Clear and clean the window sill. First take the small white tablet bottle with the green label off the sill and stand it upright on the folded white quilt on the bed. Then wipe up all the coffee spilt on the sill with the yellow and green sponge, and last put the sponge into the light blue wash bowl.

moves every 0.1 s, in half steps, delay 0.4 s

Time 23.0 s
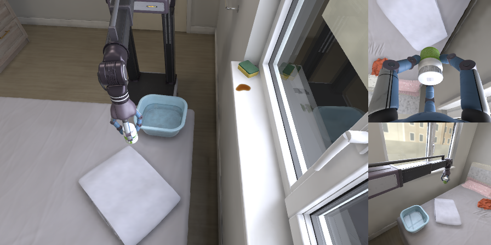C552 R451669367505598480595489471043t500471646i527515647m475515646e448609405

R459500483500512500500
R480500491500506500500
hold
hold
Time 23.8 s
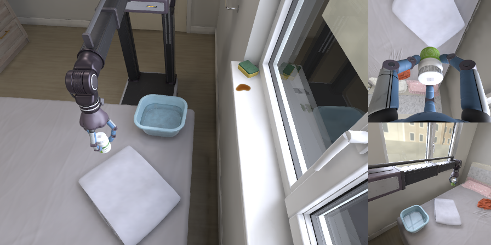C552 R430669357500598479587490451043t500471646i527515647m475515646e430609395

R500522500e500522500
R500532500e499532498
R500540500i486492494m510493496e500540500
R500548500e499548498
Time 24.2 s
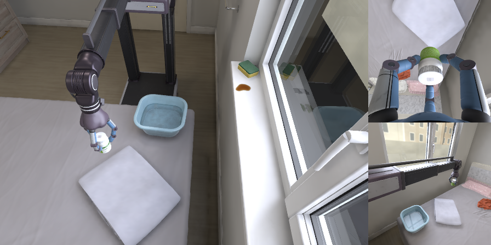C552 R430670358500598479587490451043t500471646i527515647m475515646e430609395

R500556500e499552498
R500564500e500556496
R500572500e499558494
R500572500e499558494
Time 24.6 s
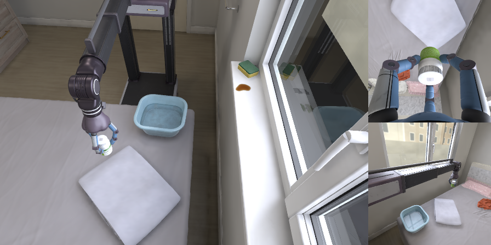C552 R430675358500598479587490451043t500471647i527515647m475515646e430614395

R500570500e500558496
R500572500e499558498
R500570500m511495497e499558498
R500570500e500558500
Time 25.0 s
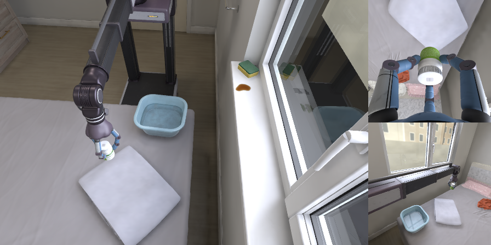C552 R430685358500598480587490451043t500471647i526516646m474514646e430623395

R500568500e500558500
R500572500e499558498
R500568500e500558500
R500568500e500558500
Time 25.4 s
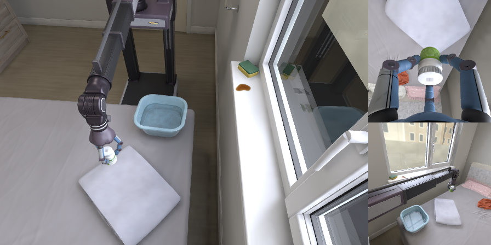C552 R430695358500598480587490451043t500471646i526516646m474515646e430633395

R500570500e500558500
R500570500e499558498
R500570500e499558498
R500572500e499558498
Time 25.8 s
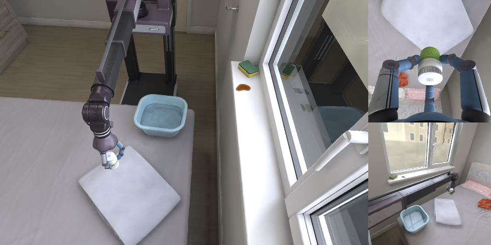C552 R430705357500598480587490451043t500471646i526516646m474515647e430643395

R500572500e499558498
R500568500e500558500
R500570500e498558501
R500568500e498558501
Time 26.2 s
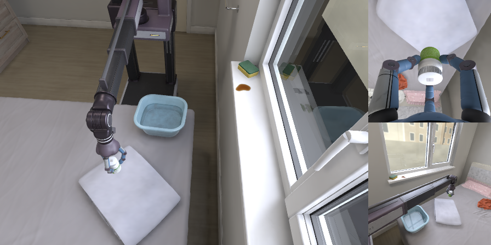C552 R430715357500598480587490451043t500471646i526516646m474515647e430653395

R500568500e500558500
R500572500e499558498
R500570500i488491495m512495496e499558498
R500568500e500558500
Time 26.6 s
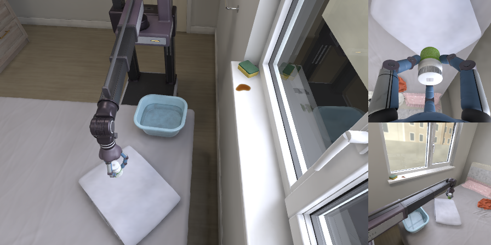C552 R430725357500598480587490451043t500471646i526516646m474515647e430663395

R500570500e500558500
R500570500e500558500
R500568500e500558500
R500570500e500558500
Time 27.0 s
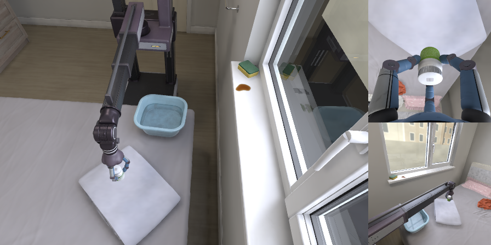C552 R430735357500598480587490451043t500471646i526516646m475515647e430673395

R500568500e498558501
R500568500e498558501
R500568500e498558501
R500566500e498558501
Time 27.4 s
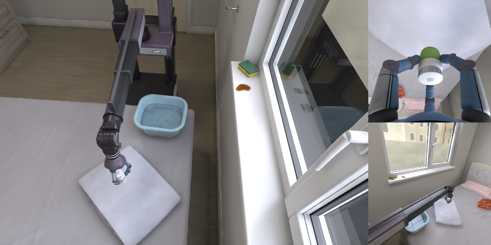C552 R430745357500598480587490451043t500471646i527515646m475515646e430683395

R500560500e499558503
R500552500i487492495m511493496e499554506
R500540500e499542503
R500528500e499528503
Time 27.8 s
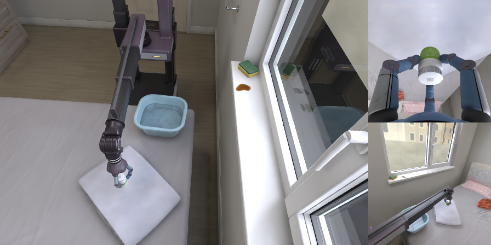C552 R430755357500598480587490451043t500471646i527515646m475515646e430693395

R500516500e498518501
hold
hold
hold
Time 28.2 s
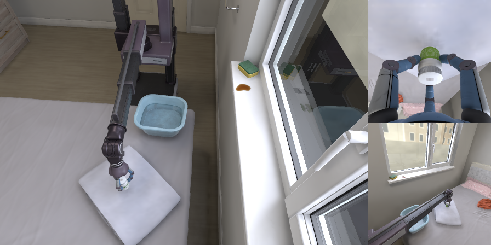C552 R430763357500598479587490451043t500471646i527515646m475515646e430702395

hold
hold
R500502500
hold
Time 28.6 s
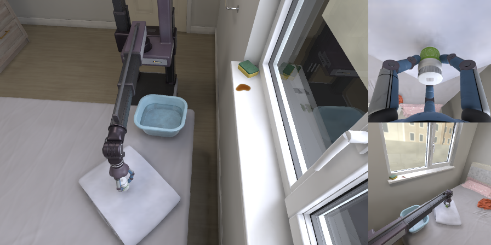C552 R430765357500598479587490451043t500471646i527515646m475515646e430704395

R500504500
R500504500
R500506500
R500506500
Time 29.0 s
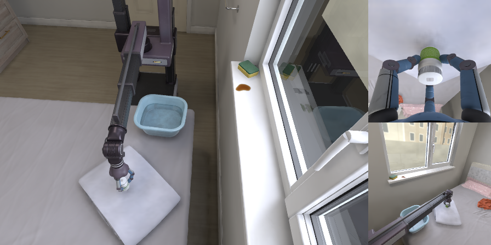C552 R430765357500598479587490451043t500471646i527515646m475515646e430704395

R500508500
R500508500
R500510500
R500510500
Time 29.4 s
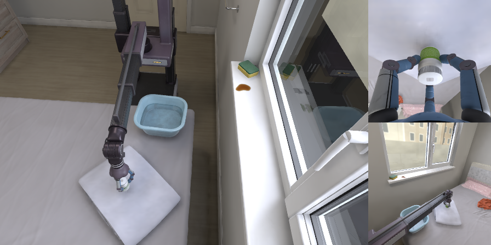C552 R430765357500598479587490451043t500471646i527515646m475515646e430705395

R500512500
R500512500
R500512500
R500512500
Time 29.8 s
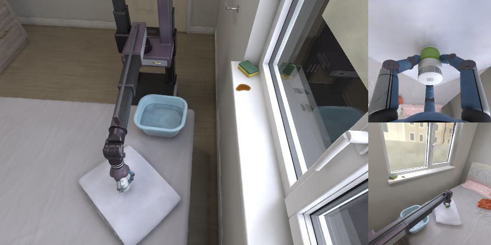C552 R430767357500598479587490451043t500471646i527515646m475515646e430707395

R500498500e500498500
hold
hold
hold
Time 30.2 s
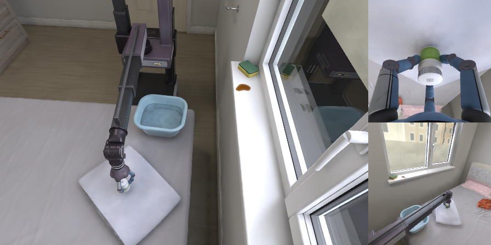C552 R430769357500598479587490451043t500471646i526516646m474515646e430708395

R500500500
Rt501508497i490493496m509495497
Rt500503499i496497499m503498499
Rt500499500i501500500m499500500
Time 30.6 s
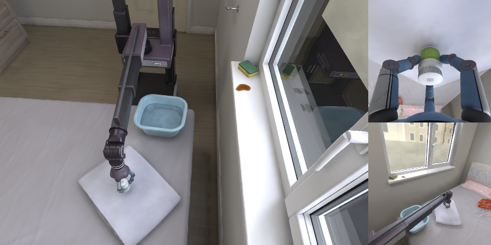C552 R430768357500598479587490451043t500471646i526516646m474515646e430708395

Rt500499500i501501500m499501500
Rt500498500i501501500m499501500
Rt500498500i502501500m498501500
Rt500495500i504502500m495503500
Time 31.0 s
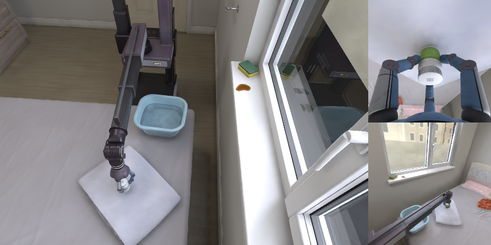C552 R430768357500598479587490451045t500471646i527516646m474515647e430708395

Rt500490500i509505500m491505500
Rt500487500i511506500m489506500
Ri508504500
hold
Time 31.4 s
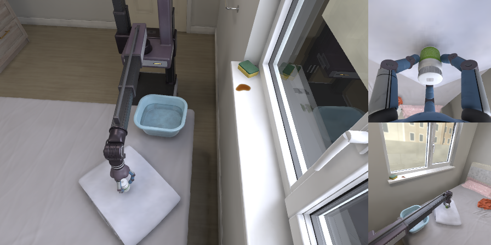C552 R430768357500598479587490451049t500468647i529517647m472516647e430708395

hold
hold
hold
R500500500
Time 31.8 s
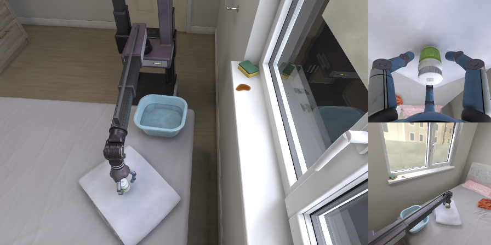C552 R430768357500598479587490451073t500455647i539523647m462522647e430708395

R500496500
R500488500e500488500
R500478500e500478500
R500470500e500470500
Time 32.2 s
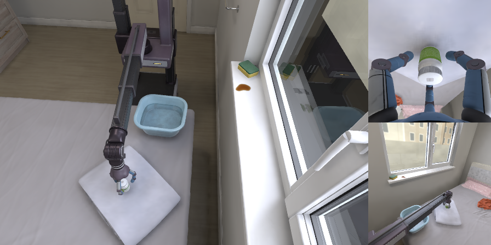C552 R430768357500598479587490451075t500455646i539523647m460523647e430708395

R500462500e500462500
R500454500e500454500
R500444500e499448503
R500436500e499444503
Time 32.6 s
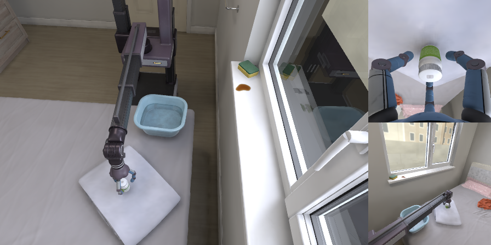C552 R430766357500598479587490451075t500455646i539523647m460523647e430707395

R500430500e499442506
R500428500e499442506
R500428500e500442504
R500428500e499442503
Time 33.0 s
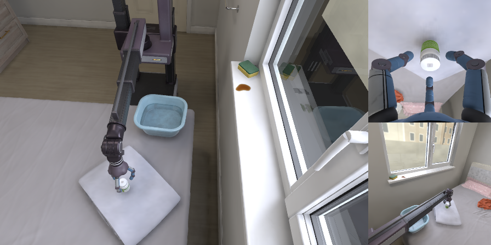C552 R430759357500598479587490451075t500455646i539523647m460523647e430700395

R500430500e500442500
R500428500e501442502
R500428500e500442500
R500430500e500442500
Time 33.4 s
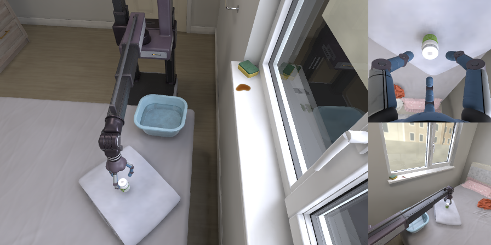C552 R430748357500598478587489452075t500455646i539523647m460523647e430690396

R500430500e500442500
R500428500e500442500
R500428500e499442503
R500428500e499442503
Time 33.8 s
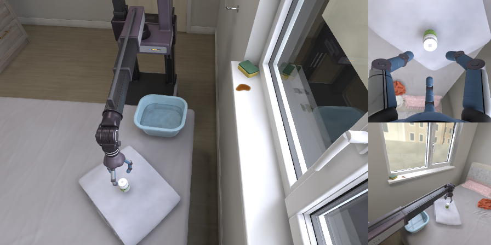C552 R430738357500598478587489452075t500455646i539523647m460523647e430680396

R500430500e500442500
R500430500e500442500
R500430500e500442500
R500428500e499442503
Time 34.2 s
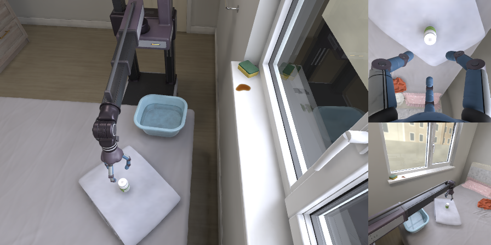C552 R430728357500598478587489452075t500455646i539523647m460523647e430670396

R500428500e499442503
R500428500e499442503
R500428500e499442503
R500428500e500442500
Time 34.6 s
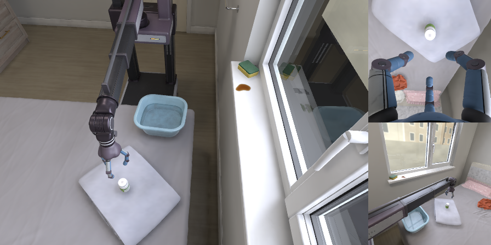C552 R430718357500598478587489452075t500455646i539523647m460523647e430660396

R500428500e500442500
R500430500e500442500
R500428500e500442500
R500430500e500442500
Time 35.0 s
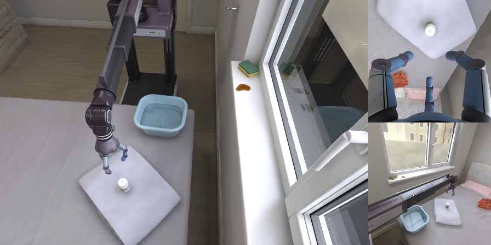C552 R430710357500598478587489452075t500455646i539523647m460523647e430650396

R500430500e500442500
R500428500e498442501
R500430500e500442500
R500430500e500442500
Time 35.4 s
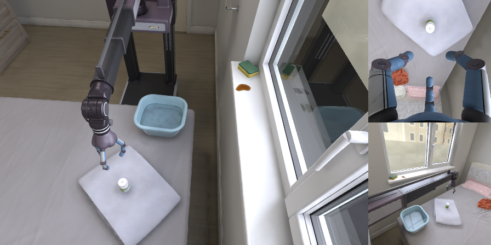C552 R430698357500598478587489452075t500455646i539523647m460523647e430640396

R500430500e500442500
R500430500e500442500
R500432500e500442500
R500438500e499442498
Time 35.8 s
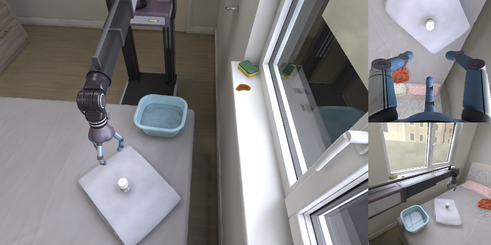C552 R430688357500598478587489452075t500455646i539523647m460523647e430630396

R500446500e500444496
R500456500e500456496
R500468500e499468498
R500480500e500480500
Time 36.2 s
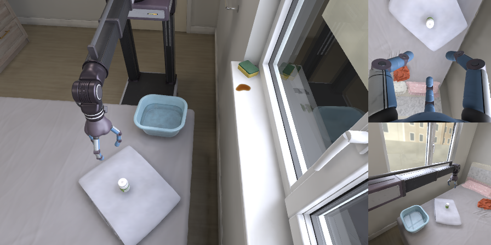C552 R430678357500598478587489452075t500455646i539523647m460523647e430620396

hold
hold
hold
R521500515500498500500t500498500i502501500m498501500
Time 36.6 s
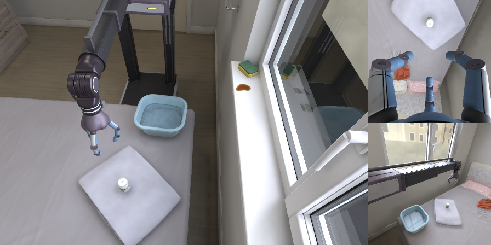C552 R430671357500598479587490451075t500455646i539523647m460523647e430612395

R546500533500496500500t500492500i507504500m493504500
R577500556500492500500t500489500i510505500m490506500
R597500570500490500500m492505500
R608500577502488499500
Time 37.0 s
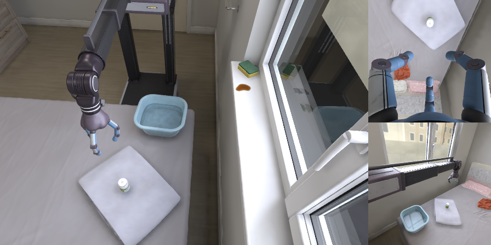C552 R430671357500598479587490451075t500454646i540523647m460523647e430610395

R613500581502488499500
R613500581502488499500
R614500583500488500500
R613500581500488500500
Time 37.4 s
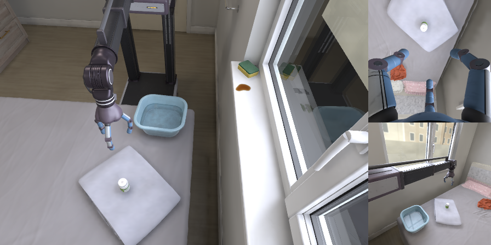C552 R443671366501598479589490455096t500444647i548527647m452528647e439610402

R613500581502488499500
R613500581502488499500
R613500581502488499500
R614500583502488499500
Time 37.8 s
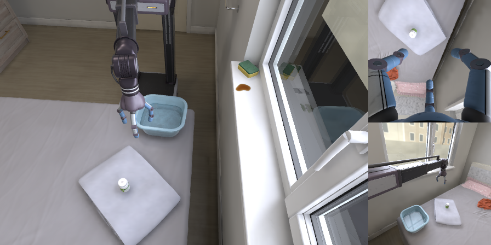C552 R462671380502598480592490462097t500443647i549528647m451528647e455610415

R613500581502488499500
R613500581502488499500
R613500581502488499500
R613500581502490499500
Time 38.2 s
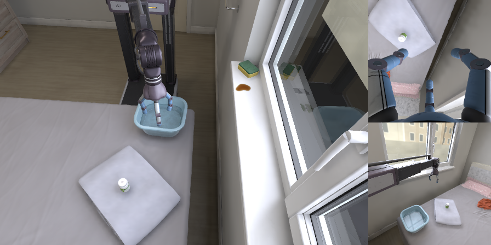C552 R481671394504598480594490468097t500443647i549528647m451528647e470610428

R615500580502490499500
R615500580502488499500
R616500582501488497500
R614500583499488498500
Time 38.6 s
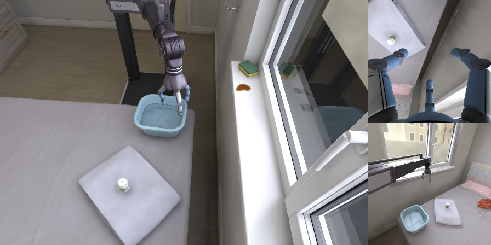C552 R500671407505598481596490474097t500443647i549528647m451528647e486610440

R613500581500488500500
R613500581502488499500
R613500581502488499500
R613500581502488499500
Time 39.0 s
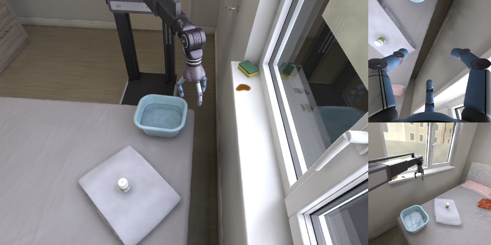C552 R519671421507598482598490480097t500443647i549528647m451528647e502610452

R613500581502488499500
R613500581502488499500
R613500581502488499500
R613500581502488499500
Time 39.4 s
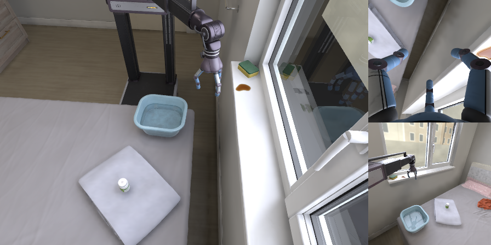C552 R538671434508598483599490487097t500443647i549528647m451528647e517610464

R613500581502488499500
R608500577502490499500
R600500572500490500500
R582500558500492500500
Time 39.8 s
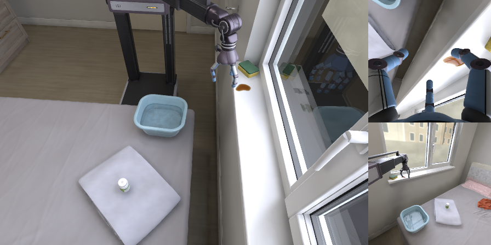C552 R557671448509598484599490494097t500443647i549528647m451528647e533610475

R562500544500492500500
R537500526
hold
hold
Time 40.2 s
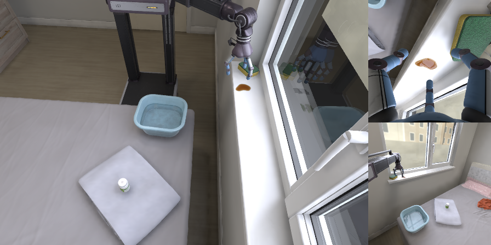C552 R575671461510598485599490500097t500443647i549528647m451528647e549610486

hold
hold
R500504500
R500514500e497514499
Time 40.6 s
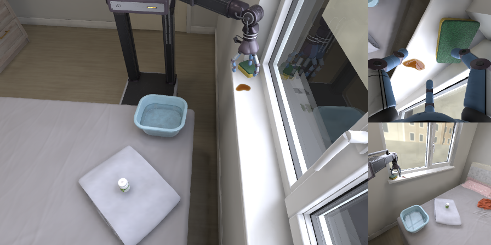C552 R581671465510598485599490502097t500443647i549528647m451528647e556610490

R500524500e497524499
R500524500e497526499
R499516498
hold
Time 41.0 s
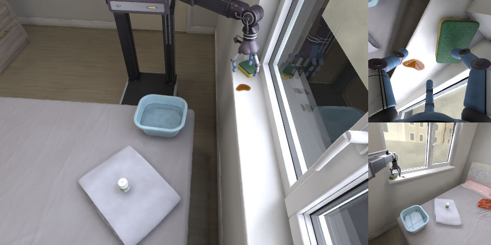C552 R581671465511598485599490502097t500443647i549528647m451528647e556610490

hold
hold
R488500488
R476500477
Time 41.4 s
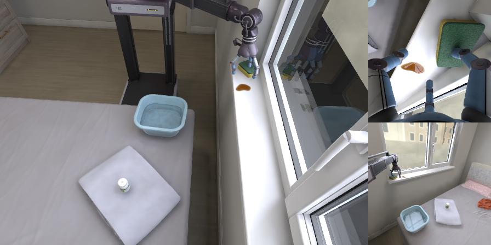C552 R581675465511598486599490502098t500443647i549528646m451528647e556614490

R467500466i499500500
R464500461
R464500461
R466500464i498498501
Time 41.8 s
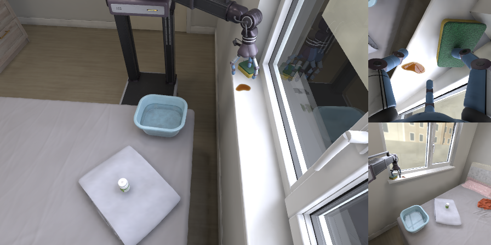C552 R581675465511598486599490503098t500443647i550529646m451528647e555614490

R474500473
Ri498497501
hold
Ri497496500
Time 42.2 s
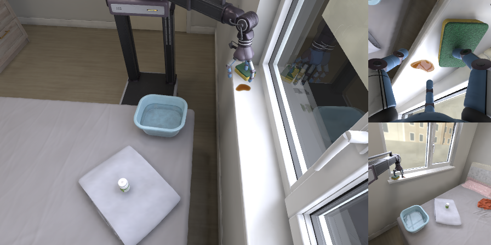C552 R575675458511598486599489502099t500443647i550530646m451528647e551614485

hold
hold
hold
R500498500
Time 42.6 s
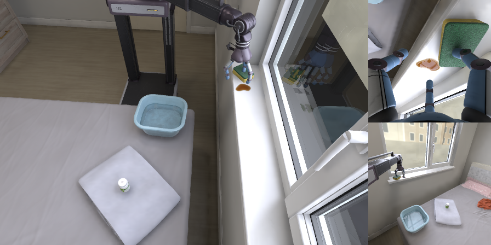C552 R572675456511598486599489502099t500443647i550530647m451528647e548614482

R500488500e500488500
R500478500e500480500
R500476500e500476500
R500484500i499500500
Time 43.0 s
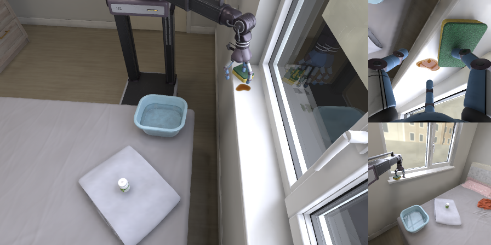C552 R572675456511598486599489502098t500443647i549529646m451528647e548614482

Ri501501500
Ri501502500
hold
Ri501501500
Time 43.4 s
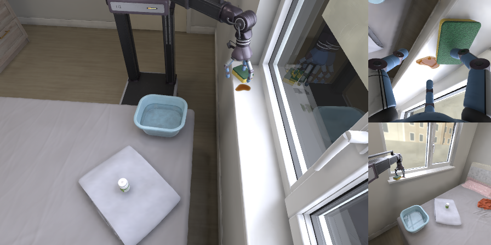C552 R572672456511598486599490502096t500443647i548527647m451528647e548611482

hold
hold
R511500514
R526500535
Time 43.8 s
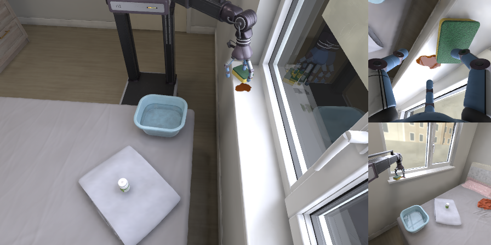C552 R572671456511598485599490502097t500443647i549528647m451528647e548611482

R541500555
R546500563
R535500549
R521500530
